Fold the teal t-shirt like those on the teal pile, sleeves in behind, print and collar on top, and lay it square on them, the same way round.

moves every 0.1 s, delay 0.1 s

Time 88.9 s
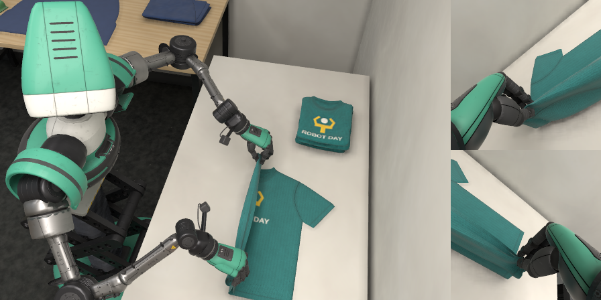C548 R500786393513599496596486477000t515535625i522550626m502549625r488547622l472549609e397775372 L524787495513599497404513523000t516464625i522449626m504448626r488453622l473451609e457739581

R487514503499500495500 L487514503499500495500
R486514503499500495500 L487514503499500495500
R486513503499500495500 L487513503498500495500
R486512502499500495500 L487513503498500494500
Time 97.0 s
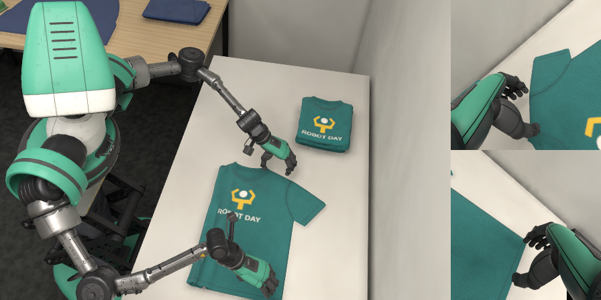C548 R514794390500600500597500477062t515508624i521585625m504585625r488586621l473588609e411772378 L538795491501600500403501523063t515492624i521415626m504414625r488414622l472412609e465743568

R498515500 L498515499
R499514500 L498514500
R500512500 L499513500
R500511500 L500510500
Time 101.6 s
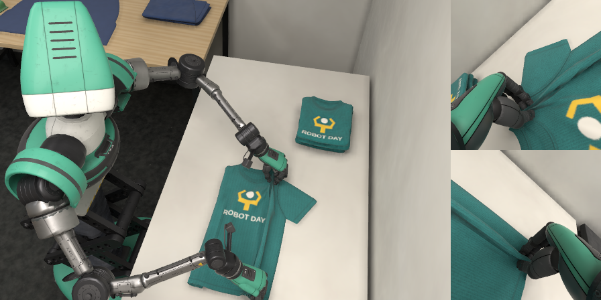C548 R513808391501600500597499477002t515533625i521550626m504549626r488549622l472554610e407777379 L537809491500600500403500523006t515467625i521447626m504447626r487451622l472451609e465748566

Rt502520493i499490496m501495497 Lm500506499
Rt503531487i498484493m501491495 L500505500t501491498i499504499m500501499
Rt504535484i497482491m501490495 Lt502478493i499509496m500504497
Lt504467487i498515493m500507496
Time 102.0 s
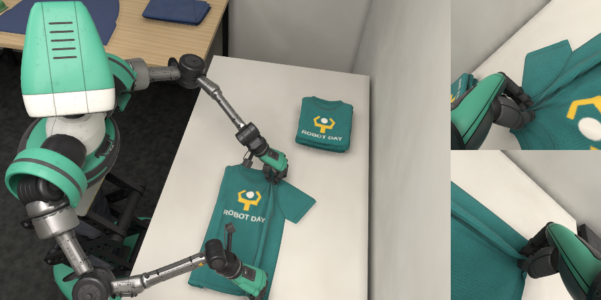C548 R513808391501600500597499477000t515535625i521548625m503547625r488547622l472549609e407777379 L537809491500600500403500523004t515468625i521450626m504449625r488453622l472451609e465748566

Lt504465485i498517492m501508496
R500504500t504533485 L498504501
R498504500 L497504501t504466485m501509496
R497504500 L497505501i497519491m500509495
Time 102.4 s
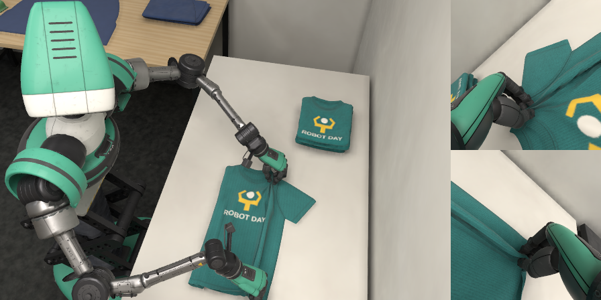C548 R513808391501600500597499477000t515536624i523549625m502547625r488547622l472549609e407777379 L537809491500600500403500523002t515466625i522448626m505449625r487452622l472451609e465748566

R497505500i496481491 L496505501m500510495
R496505500 L496505502t504466484
R496504500 L496505502
R496504500 L496505502i498520491
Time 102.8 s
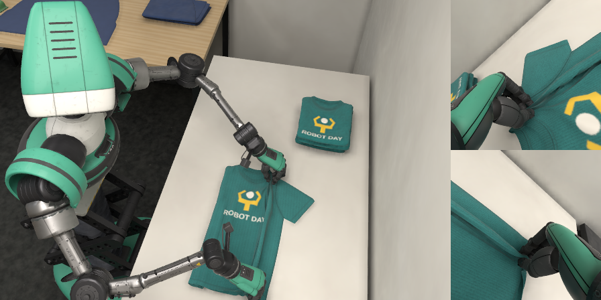C548 R512808391501600500597499477000t515537624i522550625m502547625r488547622l472549609e406777379 L536809491500600500403500523002t515465625i521448626m503449625r487452622l472451609e464749567

R496504500 L496504502
R496504501 L496504502
R496505501 L496505502
R496505500 L496505501
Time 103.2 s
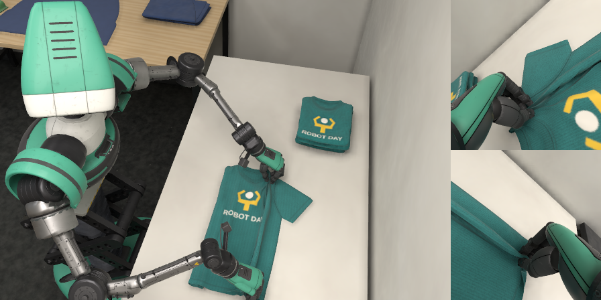C548 R510808391501600500597499477000t515537624i522550625m502547625r488547622l472549609e405777378 L534809491500600500403500523002t514465625i521448626m503449625r487452622l472451609e464749568

R496504500 L496504501
R496504500 L496505502
R496504500 L496505502
R496504500 L495504502
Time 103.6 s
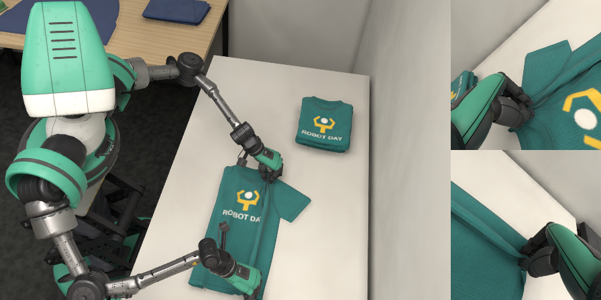C548 R509808392501600500597499477000t515537624i522550625m502547625r488547622l472549609e404777378 L533809492500600500403500523002t514465625i521448626m503449625r487452622l472451609e463749569

R496504500 L495504502
R496504500 L496505502
R496504500 L496505501
R496505500 L496504501
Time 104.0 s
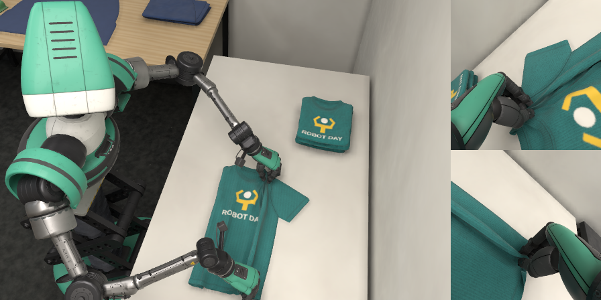C548 R508808392501600500597499477000t515537624i522550625m502547625r488547622l472549609e403778377 L532809492500600500403500523002t514465625i521448626m503449625r487452622l472451609e462749570

R496504500 L496504502
R497504500 L497505502
L498505501
hold
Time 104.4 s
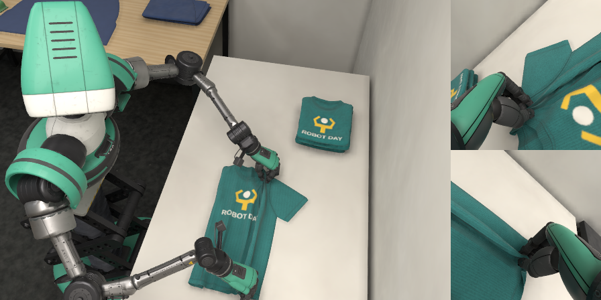C548 R507808392501600499597499477000t515537624i522550625m502547625r488547622l472549609e402778377 L530809492500600500403500523002t514465625i521448626m503449625r487452622l472451609e462749571

hold
R498502500 L498502501
R498498500 L498499501
R498495500 L498495501
R497491500501500500500 L497492501
R496489500 L496489502
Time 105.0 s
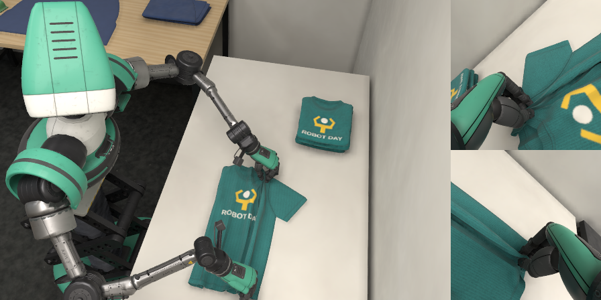C548 R506807392500600500597499477000t515537624i522550625m502547625r488547622l472549609e401777376 L530807492500600500403500523001t514465625i521448626m503449625r487452622l472451609e462748571

R495488500 L496487502
R495486500 L495486502
R495486500 L494486502500501500500
R493485501 L493486502
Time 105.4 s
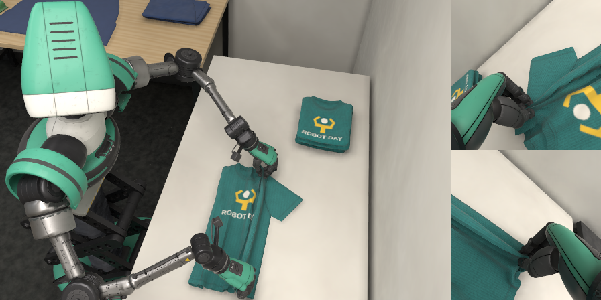C548 R504802392501600500597499477000t515537624i522550625m502547625r488547622l472549609e401777375 L528803493500600500403500523001t514465625i521448626m503449625r487452622l472451609e461746573

R492484501 L492485502
R490484501 L490484502
R489484502500500501500 L490484503
R488484502 L489483503
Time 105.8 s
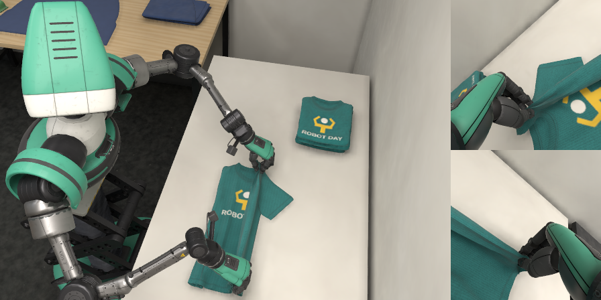C548 R500794393501600500597499477000t515537624i522550625m502547625r488547622l472549609e400775373 L524795494500600500403500523001t514465625i521448626m503449625r487452622l472451609e459744576

R488483502 L487483503
R486483502 L486483504e495490508
R485483503 L485483503
R484483503 L484483504
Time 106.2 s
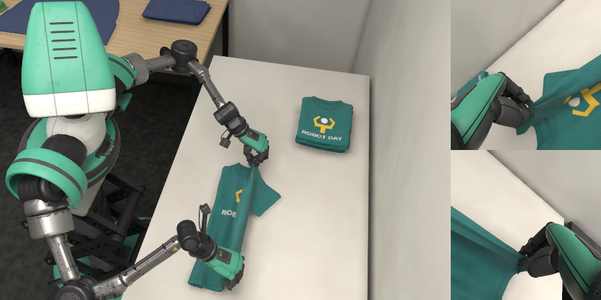C548 R495788394500600500597500477000t515537624i522550625m502547625r488547622l472549609e398773371 L519789495500600500403500523001t515465625i521448626m503449625r487452622l472451609e458741579

R483484503 L483485504
R483484503 L484484504
R483484503 L483484504
R483484503 L483485504
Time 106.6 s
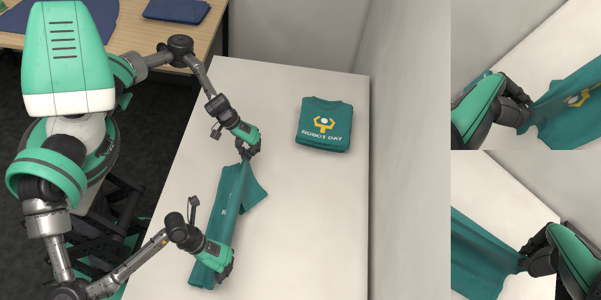C548 R488781396500600500597500477000t515537624i522550625m502547625r488547622l472549609e396772369 L512782497500600500403500523001t515465625i521448626m503449625r487452622l472451609e455738582

R483485503 L483486504
R483487503 L484487504
R483488503500500501500 L484487503
R485489503 L485488503
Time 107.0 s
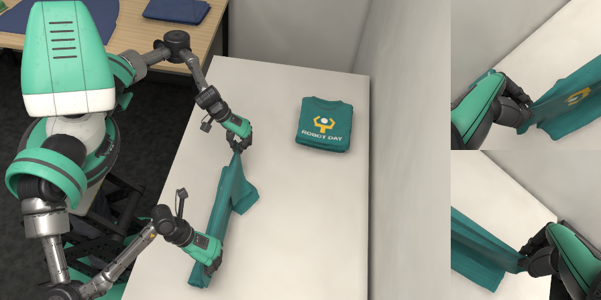C548 R481775397500600500597500477000t515537624i522550625m502547625r488547622l472549609e393770367 L505776499500600500403500523001t515465625i521448626m503449625r487452622l472451609e453736586

R486490502 L486490503
R488491502 L488492503
R490493502 L491493503
R494496501 L495496502
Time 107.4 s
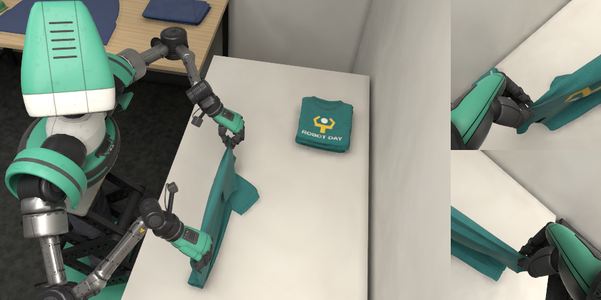C548 R475770399500600500597500477000t515537624i522550625m502547625r488547622l472549609e391769366 L499771500500600500403500523001t515465625i521448626m503449625r487452622l472451609e450734588

L498499501
hold
L500500500
hold
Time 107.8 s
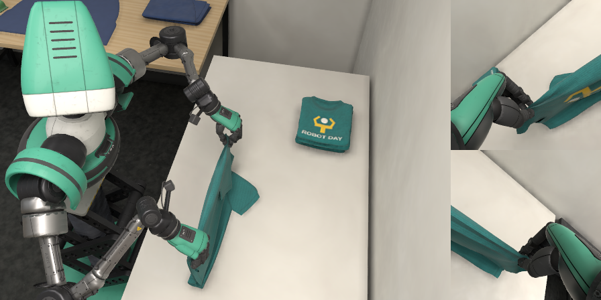C548 R473769399500600500597500477000t515537624i522550625m502547625r488547622l472549609e391768365 L498770501500600500403500523001t515465625i521448626m503449625r487452622l472451609e450734589

R500499500
hold
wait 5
R502502500 L503502499
R505505499 L506504499
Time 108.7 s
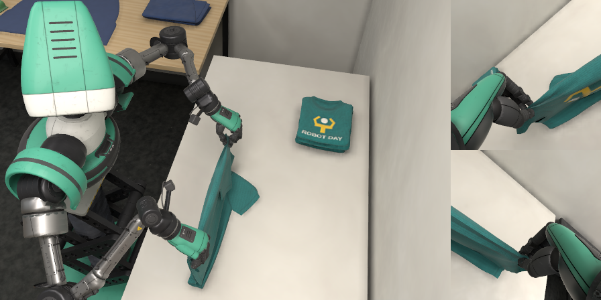C548 R474769399500600500597500477000t515537624i522550625m502547625r488547622l472549609e391768366 L498771501499600500403500523001t515465625i521448626m503449625r487452622l472451609e450734588

R508506499 L507506499
R508507499 L507507498
R509507498 L508508498
R509509498 L509508498
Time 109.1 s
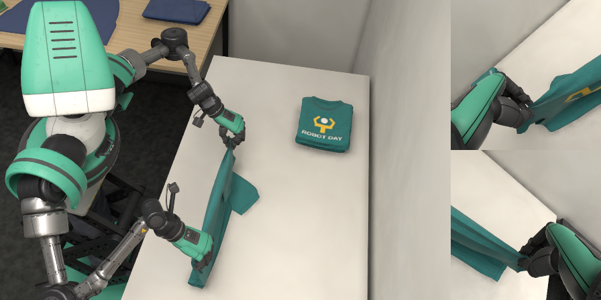C548 R477772399499600500597501477000t515537624i522550625m502547625r488547622l472549609e392769366 L501773500499600500403499523001t515465625i521448626m503449625r487452622l472451609e451735587

R509509498500500501500 L509509498501500500500
R510510498501500502500 L509510498501500501500e505500496
R510511498501500503500 L510511498500500503500
R510512498501500503500 L511510498500500504500
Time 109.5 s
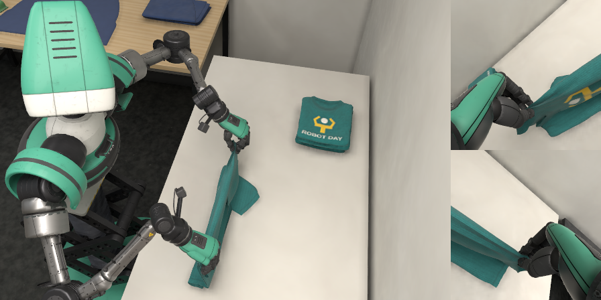C548 R481776398498600501597502477000t515537624i522550625m502547625r488547622l472549609e393770367 L505777499498600501403498523001t515465625i521448626m503449625r487452622l472451609e453736585

R511511498501500504500 L511511497501500505500
R511512498501500504500 L511512497501500505500
R511513498500500504500 L511513498501500504500
R511513498500500505500 L511513498501500504500
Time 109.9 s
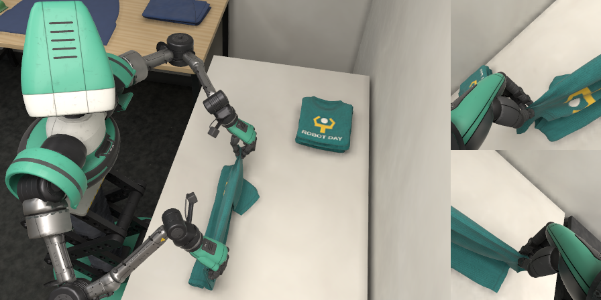C548 R485781397492600503597509477000t515537624i522550625m502547625r488547622l472549609e397771369 L509782498491600502403491523001t515465625i521448626m503449625r487452622l472451609e456738582

R511513498501500505500 L511513497501500505500
R512513498501500505500 L511513498501500505500
R512514498501500505500 L511513498501500505500
R511513497501500505500 L511513497501500505500
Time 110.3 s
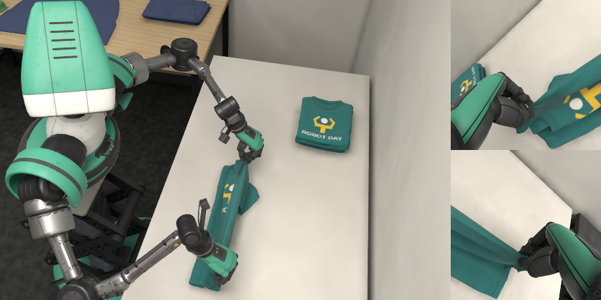C548 R490787396484599504596517477000t515537624i522550625m502547625r488547622l472549609e402772372 L514788497484599504404484523001t515465625i521448626m503450625r487453622l472451609e459740578

R511513498501500504500 L512513497501500505500
R512512498501500504500 L512513497501500504500
R512512498501500505500 L512512497501500504500
R512512497501500505500 L512511498501500505500
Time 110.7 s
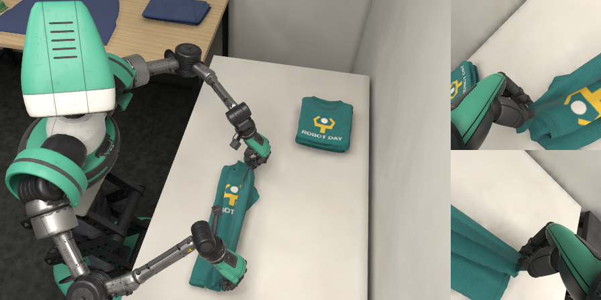C548 R495793395477597506594524478000t515537624i522550625m502547625r488547622l472549609e407772375 L518794495477597506406476523001t515465625i521449626m503450625r487453622l472451609e463742572

R513511497501500505500 L512511498501500505500
R513510497500500504500 L512511497501500505500t504465484
R512509498500500504500 L513510497501500504500
R512509497501500504500 L513509497501500504500
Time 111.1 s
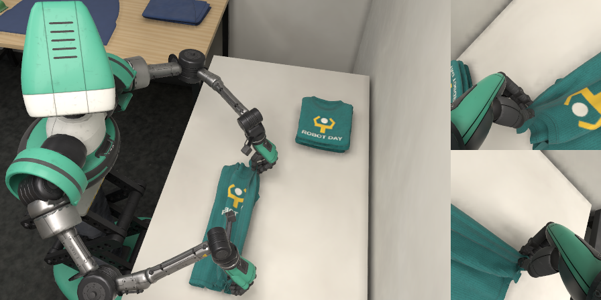C548 R500798394469595508592532478000t515537624i522550625m502547625r488547622l472549609e413771378 L523799494469595508408468522001t515465625i520449626m503450625r487453622l472451609e466744566

R513508497501500504500 L513508498501500504500i498520491
R513507497500500504500 L513507498501500504500
R513506497500500504500 L513506497501500504500m502510495
R513506498501500503500 L512505497501500504500t504464484
